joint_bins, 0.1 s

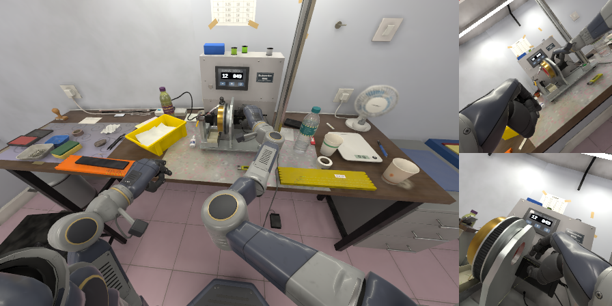R joints -50 76 89 71 19 -45 -88, 732 18 918, 71 42 -57, 57 13 81, 20, tips 15 29 124, 24 64 126, 7 65 125, -10 40 66, -21 39 60. L joints 28 -2 12 141 56 -77 -33, 410 236 886, 64 -18 -74, -72 19 -67, 0, tips 21 -44 80, 18 -48 125, 6 -44 75, -10 -40 66, -22 -39 60. Torso joints 405. Base. Head 6 43. Camera 115 9 1271, 73 7 -68, 10 -100 0

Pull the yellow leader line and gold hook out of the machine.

130 127 128 124 130 130 126 54 128 128 128 128 128 128 128 128 128 128 128 128 128 128 128 128 128 128 128 128 128 128 0 128 128 128 128 128 128 128 128 128 128 128 128 128 128 128 128 128 128 128 128 128
